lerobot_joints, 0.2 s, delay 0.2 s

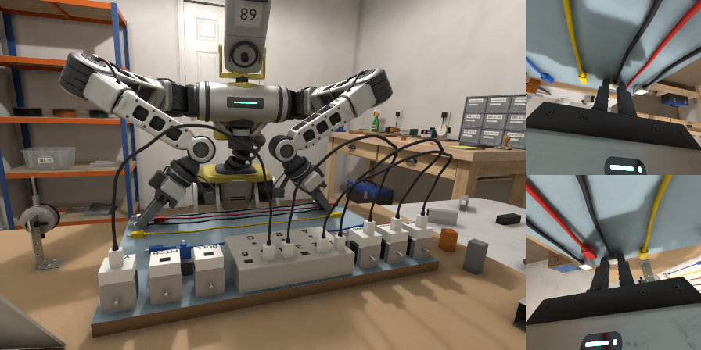R joints 100 36 -126 117 -105 98 -12, 370 -280 38, 4 -64 -77, 100 6 0, 16. L joints 100 17 -125 112 -88 97 5, 337 185 38, -5 64 -77, -100 -7 0, 15. Torso joints 313. Base. Camera 1002 -168 285, -94 25 -22, 25 97 3
{"right_j1.pos": 100.3, "right_j2.pos": 36.3, "right_j3.pos": -126.3, "right_j4.pos": 116.8, "right_j5.pos": -105.4, "right_j6.pos": 98.5, "right_j7.pos": -12.3, "right_grip.pos": 15, "left_j1.pos": 100.5, "left_j2.pos": 17.2, "left_j3.pos": -124.5, "left_j4.pos": 111.8, "left_j5.pos": -87.9, "left_j6.pos": 96.8, "left_j7.pos": 5.1, "left_grip.pos": 14, "t1.pos": 312.8, "forward.pos": 0.0, "left.pos": 0.0, "turn_left.pos": 0.0}

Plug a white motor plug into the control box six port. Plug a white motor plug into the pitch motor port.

{"right_j1.pos": 100.9, "right_j2.pos": 37.1, "right_j3.pos": -125.9, "right_j4.pos": 117.5, "right_j5.pos": -105.3, "right_j6.pos": 98.2, "right_j7.pos": -12.2, "right_grip.pos": 0, "left_j1.pos": 101.1, "left_j2.pos": 17.7, "left_j3.pos": -124.2, "left_j4.pos": 112.7, "left_j5.pos": -87.9, "left_j6.pos": 96.7, "left_j7.pos": 6.1, "left_grip.pos": 0, "t1.pos": 312.8, "forward.pos": 0.0, "left.pos": 0.0, "turn_left.pos": 0.0}
